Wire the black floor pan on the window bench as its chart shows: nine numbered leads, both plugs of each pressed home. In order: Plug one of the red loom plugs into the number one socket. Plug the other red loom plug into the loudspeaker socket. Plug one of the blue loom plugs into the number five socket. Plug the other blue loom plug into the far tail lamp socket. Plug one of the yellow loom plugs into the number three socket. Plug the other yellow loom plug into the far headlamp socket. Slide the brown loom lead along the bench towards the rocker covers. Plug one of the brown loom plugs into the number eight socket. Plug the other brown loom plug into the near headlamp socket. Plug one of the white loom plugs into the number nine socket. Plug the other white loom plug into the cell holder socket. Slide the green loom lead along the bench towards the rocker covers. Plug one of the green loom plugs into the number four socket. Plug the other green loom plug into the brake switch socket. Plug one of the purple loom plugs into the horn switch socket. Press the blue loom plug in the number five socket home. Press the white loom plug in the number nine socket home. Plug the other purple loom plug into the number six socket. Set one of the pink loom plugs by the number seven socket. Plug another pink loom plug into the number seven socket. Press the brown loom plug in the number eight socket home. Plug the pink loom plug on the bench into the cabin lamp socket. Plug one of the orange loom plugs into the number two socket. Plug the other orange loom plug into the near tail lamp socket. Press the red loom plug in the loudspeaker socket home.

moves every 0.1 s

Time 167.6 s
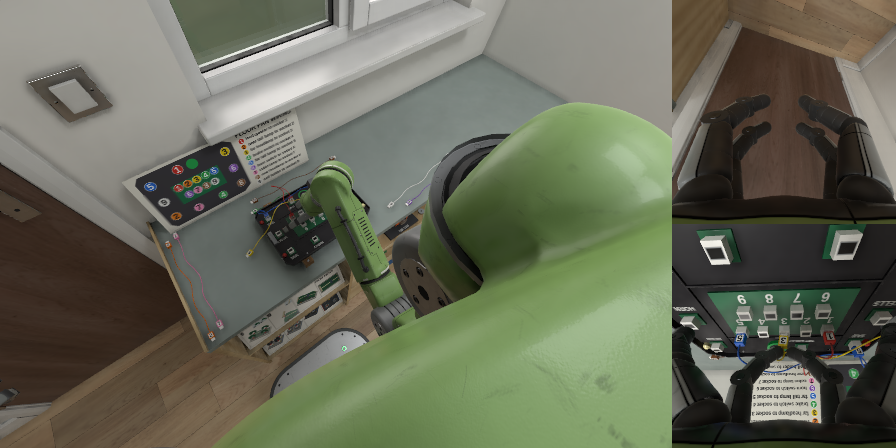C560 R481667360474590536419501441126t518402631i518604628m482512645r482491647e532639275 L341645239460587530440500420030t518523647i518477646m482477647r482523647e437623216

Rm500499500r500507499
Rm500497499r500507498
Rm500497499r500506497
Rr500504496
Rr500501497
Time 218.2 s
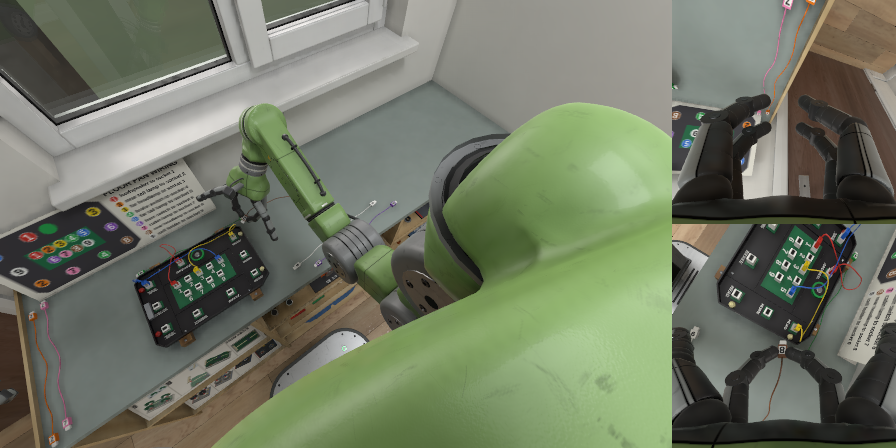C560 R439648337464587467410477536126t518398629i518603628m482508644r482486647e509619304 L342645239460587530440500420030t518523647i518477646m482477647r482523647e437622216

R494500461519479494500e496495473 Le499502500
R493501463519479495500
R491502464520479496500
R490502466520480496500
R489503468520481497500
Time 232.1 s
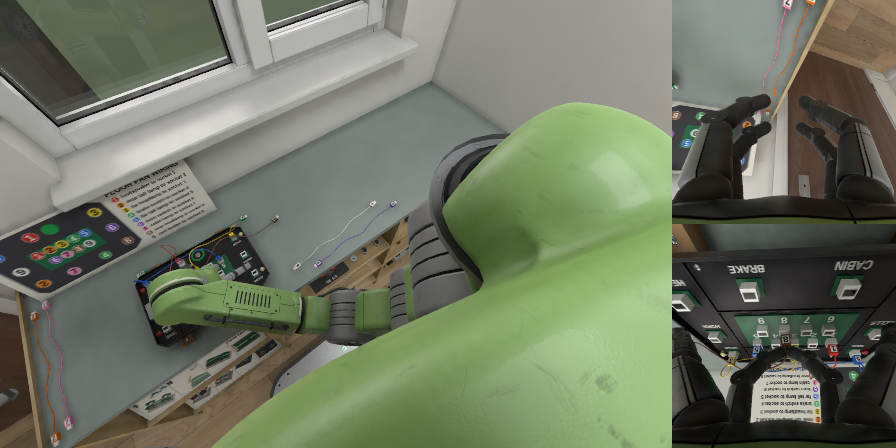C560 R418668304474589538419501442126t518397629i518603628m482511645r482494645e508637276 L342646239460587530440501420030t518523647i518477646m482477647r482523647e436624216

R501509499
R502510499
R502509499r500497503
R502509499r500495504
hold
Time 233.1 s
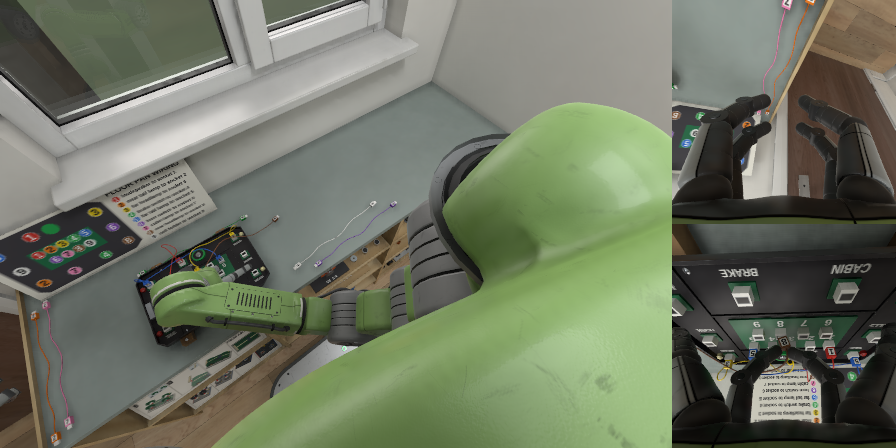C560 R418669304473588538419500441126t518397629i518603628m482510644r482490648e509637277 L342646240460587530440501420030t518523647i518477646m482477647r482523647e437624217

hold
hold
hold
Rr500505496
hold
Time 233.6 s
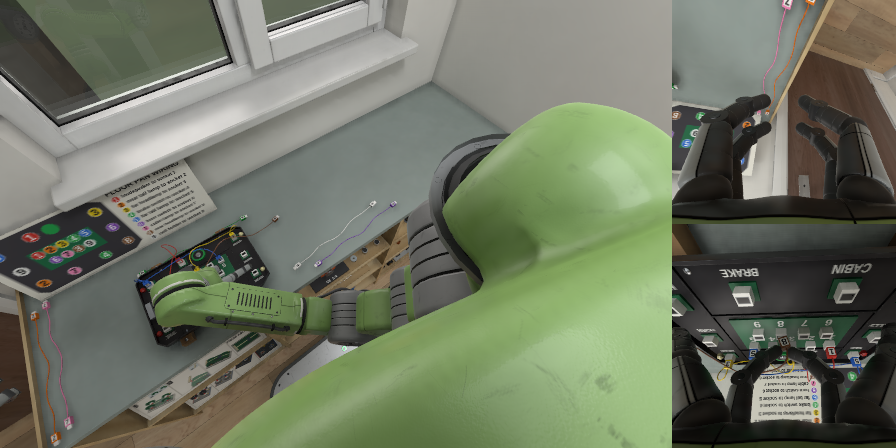C560 R418669304473588538419500441126t518397629i518603628m482510644r482490648e509637277 L342646239460587530440501420030t518523647i518477646m482477647r482523647e437624217

hold
Rr500508495
Rr500511494
Rr500513493
R504505500
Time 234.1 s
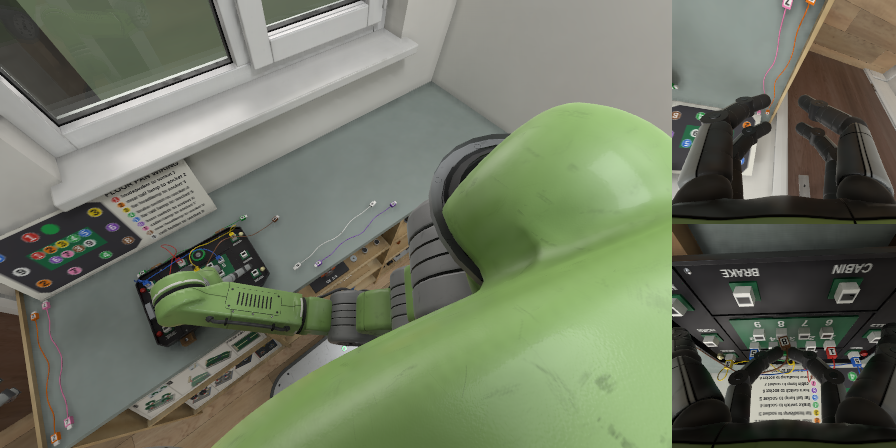C560 R418669304473588538419500442126t518397629i518603628m482510644r482492645e509637277 L342646239460587530440501420030t518523647i518477646m482477647r482523647e437624217

R502504500
R501502500
R501501500r500502501
R502501501r500503502
R504501502r500505501
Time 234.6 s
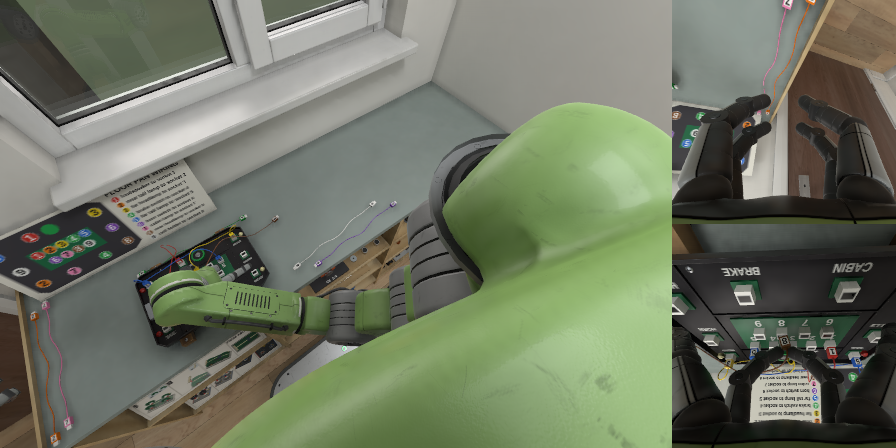C560 R418669304473589538419501442126t518397629i518603628m482510644r482491646e508637277 L342646239460587530440501420030t518523647i518477646m482477647r482523647e437624217

R505501502r500508500
R505502502r500509498
Rr500510496
hold
hold
hold
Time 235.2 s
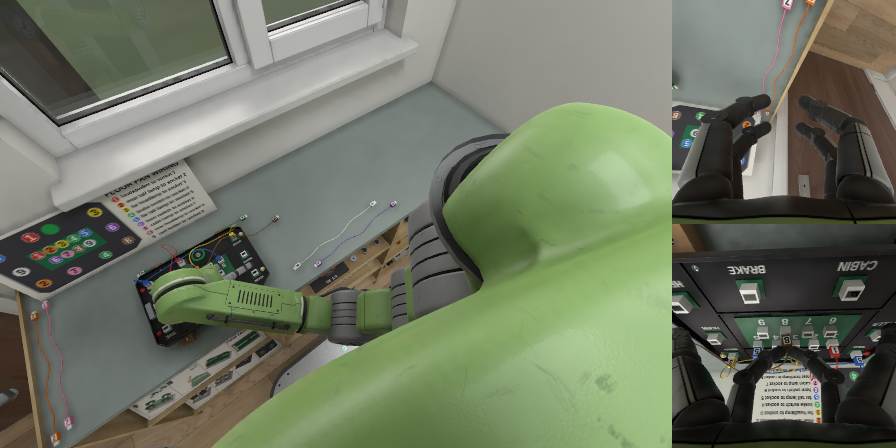C560 R419669305473589538419501442126t518397629i518603628m482512645r482494647e509637277 L342646239460587530440501420030t518523647i518477646m482477647r482523647e437624217

hold
R502502501
R502501501
hold
R503501501
R504501501
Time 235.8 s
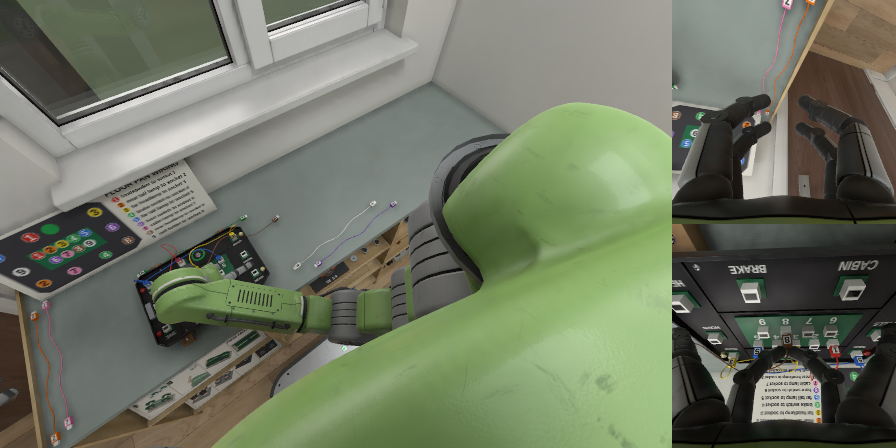C560 R419668305474589538419501442126t518397629i518603628m482512645r482495646e509637277 L342646239460587530440501420030t518523647i518477646m482477647r482523647e437624217

R504501501
hold
hold
hold
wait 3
R501502499
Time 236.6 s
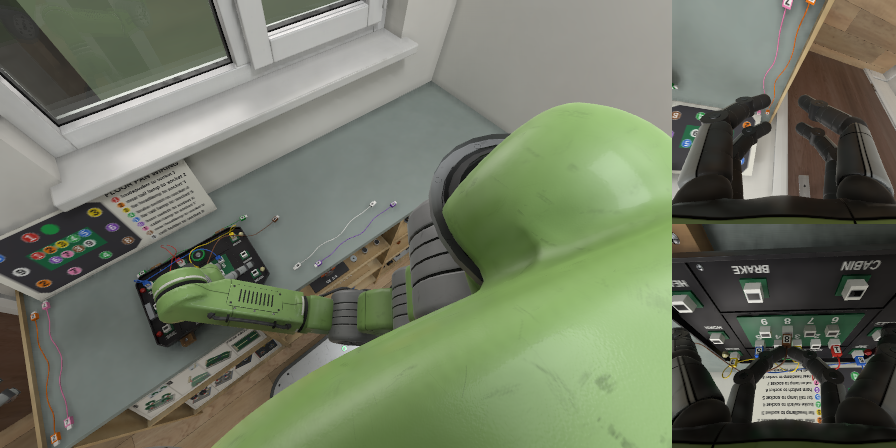C560 R419668305474589538419501442126t518397629i518603628m482511645r482496646e509637277 L342646239460587530440501420030t518523647i518477646m482477647r482523647e437624216

hold
R501501498
Rr500497498
Rr500494499
Rm500493496r500493499
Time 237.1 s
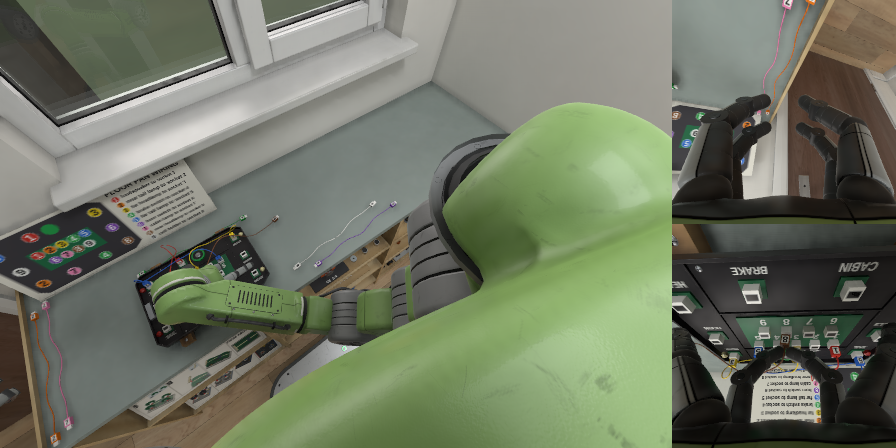C560 R419669304474589538419501442126t518397629i518603628m482508644r482492646e509637277 L342646239460587530440501420030t518523647i518477646m482477647r482523647e437624216

Rr500497498
Rr500502499
R502500500r500505500
hold
hold
Rr500507500
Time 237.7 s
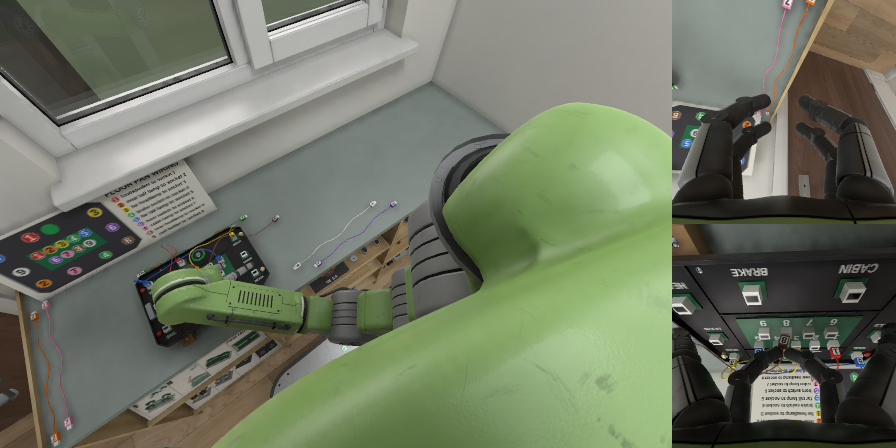C560 R419669304474589538419501442126t518397629i518603628m482507643r482491646e509637277 L342646239460587530440501420030t518523647i518477646m482477647r482523647e437624216

R499501500r500509499
R498501499r500510499
Rr500512497
R499502498r500513495
Rr500513493
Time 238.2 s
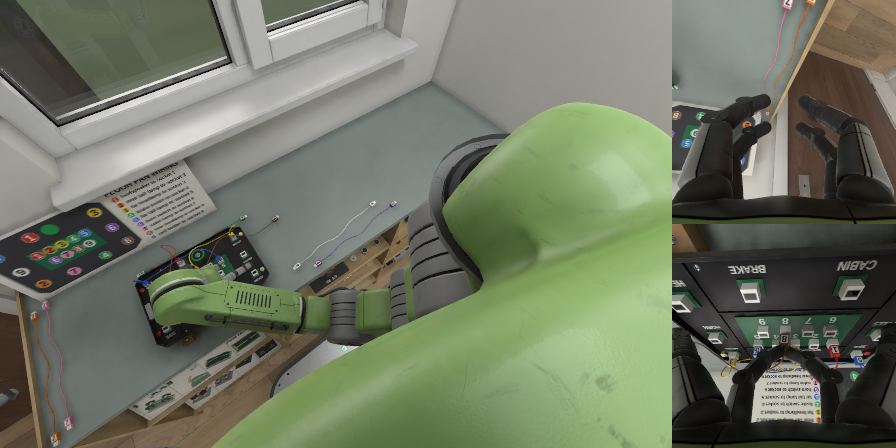C560 R418668304474589538419501442126t518397629i518603628m482508643r482494647e508637276 L342646239460587530440501420030t518523647i518477646m482477647r482523647e436624216

hold
Rr500498498
Rr500497498
Rr500497498
Rr500499498
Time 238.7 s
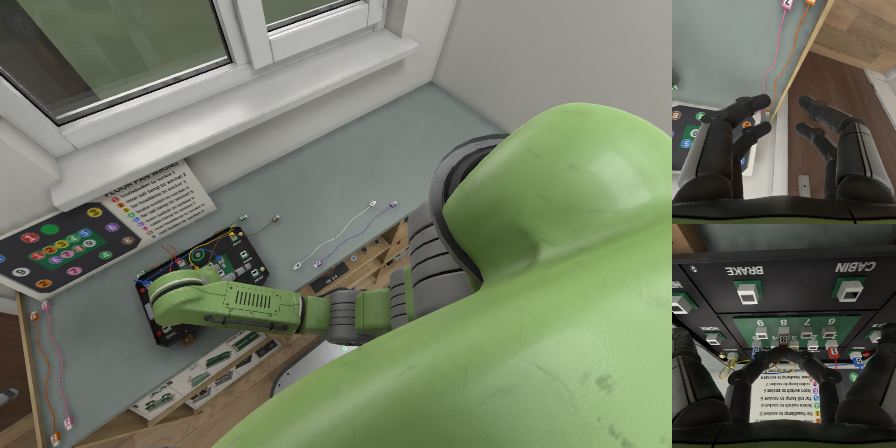C560 R418669304474589538419501442126t518397629i518603628m482505641r482491645e508637276 L342646239460587530440501420030t518523647i518477646m482477647r482523647e437624216

Rr500503499
Rr500506500
R501500500r500508501
R500501500
R500504499r500508500
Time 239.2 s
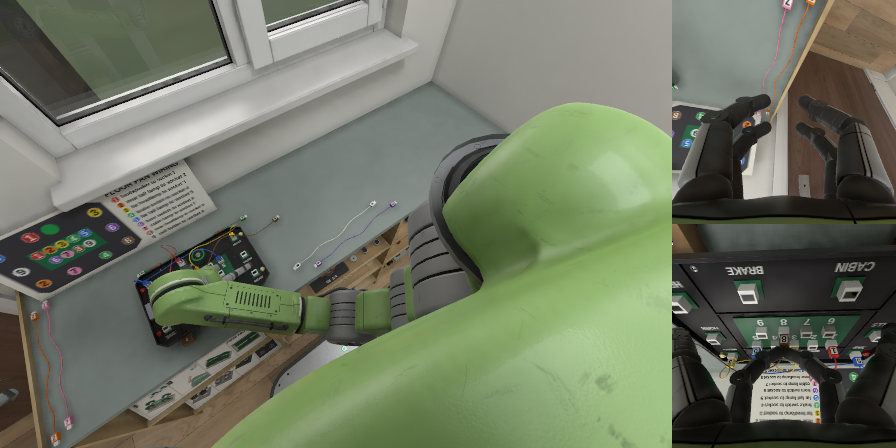C560 R418669304474589538419501442126t518397629i518603628m482506642r482493646e508637277 L342646239460587530440500420030t518523647i518477646m482477647r482523647e436624216

R500507499r500509499
R500509499r500509498
R500510498r500509497
hold
Rr500508496
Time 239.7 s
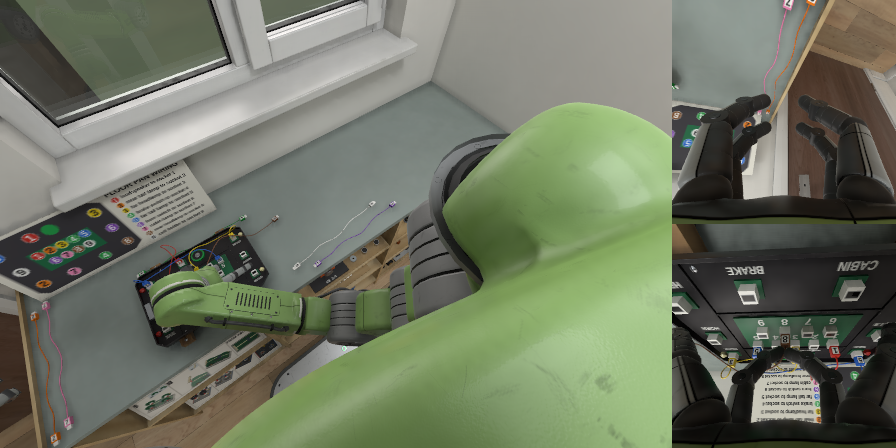C560 R418669305473588539418501442126t518397629i518603628m482506642r482494646e507637277 L341646239460587530440500420030t518523647i518477646m482477647r482523647e436624217

Rr500508496
R499509498r500507496
hold
Rr500509497
Rr500510498
R501506499r500509499
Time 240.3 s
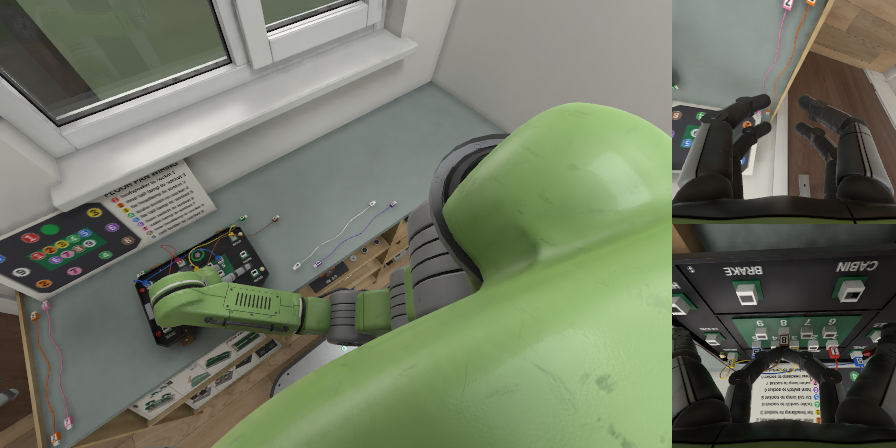C560 R418669304473588539418501442126t518397629i518603628m482505641r482493645e507637276 L341646239460587530440500420030t518523647i518477646m482477647r482523647e436624217

R501503499r500508500
R500501500r500501500
R500499500r500501500
R500499500
hold
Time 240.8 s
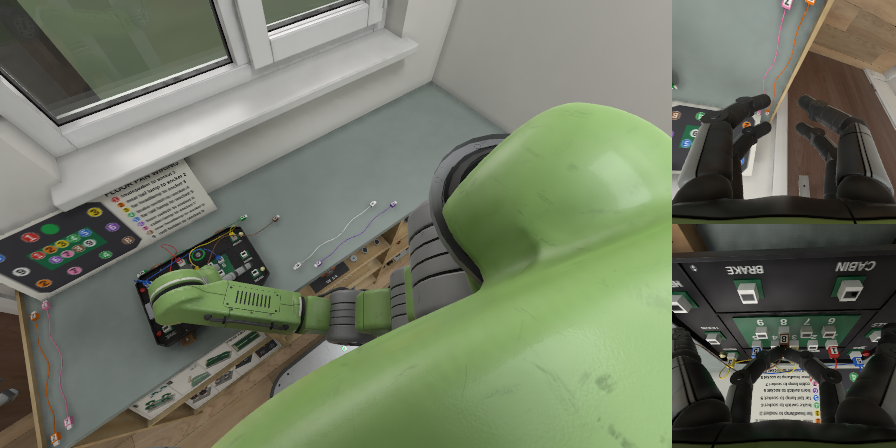C560 R418669304474589538419501442126t518397629i518603628m482506642r482493646e508637277 L342646239460587530440501420030t518523647i518477646m482477647r482523647e437624216

Rr500503499
Rr500504499
Rm500509505r500492500
Rm500515505r500492499
hold
Rm500516504r500491499
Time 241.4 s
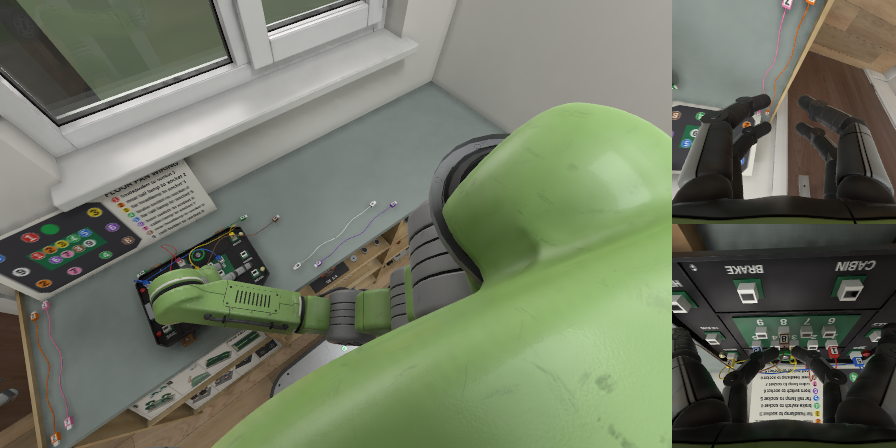C560 R418669304474589538419501442126t518397629i518603628m482518646r482486645e508637277 L342646239460587530440501420030t518523647i518477646m482477647r482523647e437624216

Rm500509501r500492501
Rm500503500
Rm500499499
Rr500499501
Rt500501500m500498500
hold
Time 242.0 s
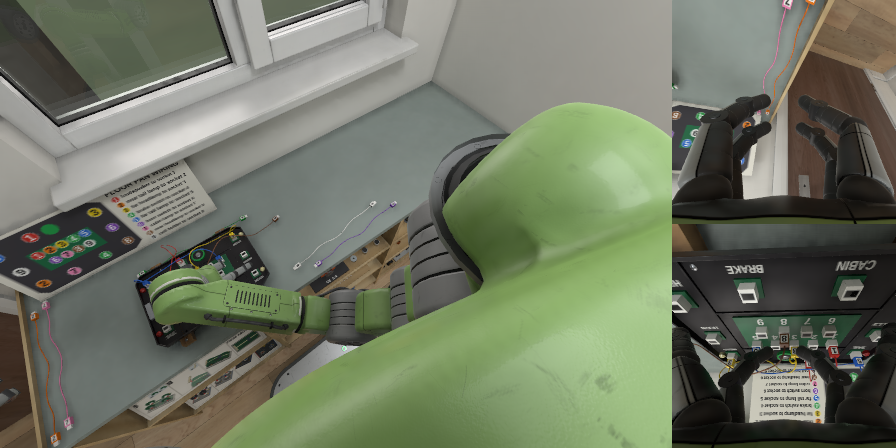C560 R418669304474589538419501442126t518398629i518603628m482522647r482479646e508637277 L342646239460587530440501420030t518523647i518477646m482477647r482523647e437624216

hold
R501495500t500502501
R501489500t500501501
R501477500
R501467499
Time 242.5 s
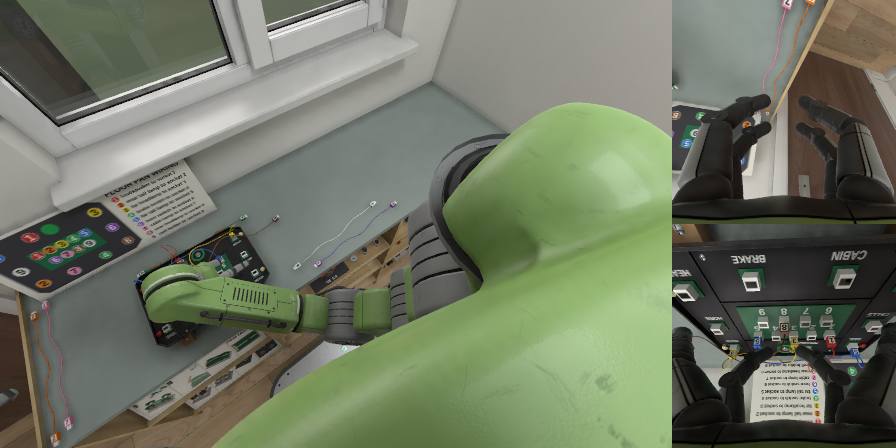C560 R418662304474589538419501442126t518399630i518603628m482521647r482479647e507636277 L342646239460587530440501420030t518523647i518477646m482477647r482523647e437624216

R501458499499500500500
R500455499
R500461500t500499499
R500471500
R501485500
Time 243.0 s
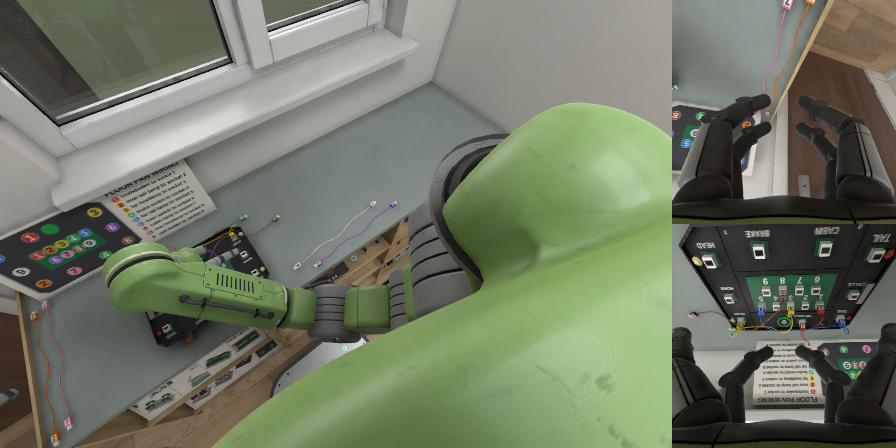C560 R418644304474589537419500441126t518399629i518603628m482521647r482479647e500630277 L342646239460587530440501420030t518523647i518477646m482477647r482523647e437624216

R501494500
hold
hold
Rt500511509m500497500r500503500
Rt500502502
Rt500499499m500497500r500503500
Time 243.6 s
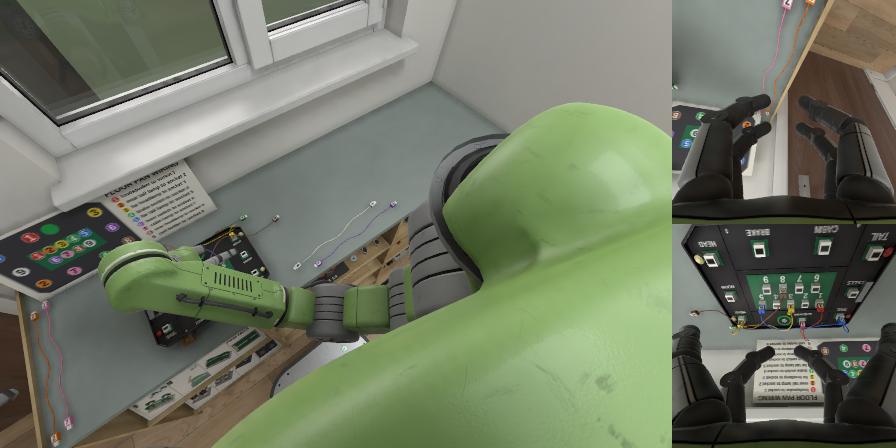C560 R418644304474589537419501442126t518404634i518603628m482519647r482481647e499629277 L342646239460587530440501420030t518523647i518477646m482477647r482523647e437624216

Rt500494495
hold
hold
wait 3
R503500502500498498500
R505501505500496495500e497500503
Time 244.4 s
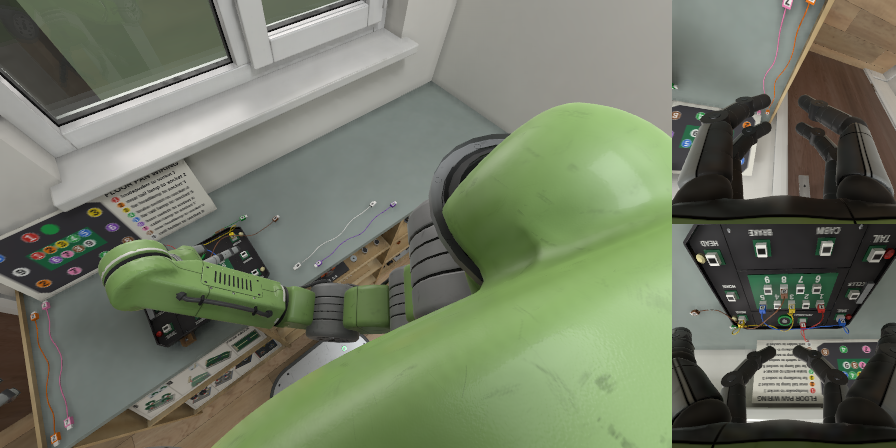C560 R419644305476590536421503439126t518399630i518603628m482518647r482482647e499629278 L342646239460587530440501420030t518523647i518477646m482477647r482523647e437624216

R509503510500492491500e495498505
R511504514500489487500e493495507
R513505518499485482500
R515507520499483480500
R516507521499482479500
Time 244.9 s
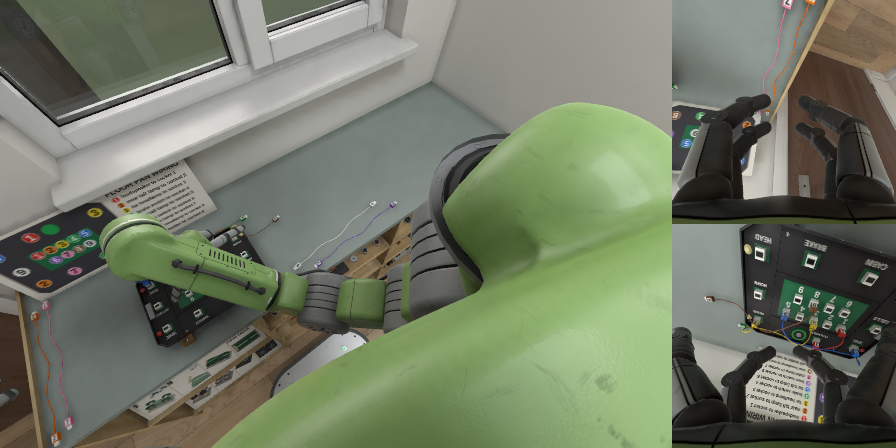C560 R425647313493595532440522423126t518399630i518603628m482518647r482482647e496626281 L342646239460587530440501420030t518523647i518477646m482477647r482523647e437624216

R516507522500483479500
R515505522500483479500
R515504521500482479500
R514501521499482479500
R514500521499483479500
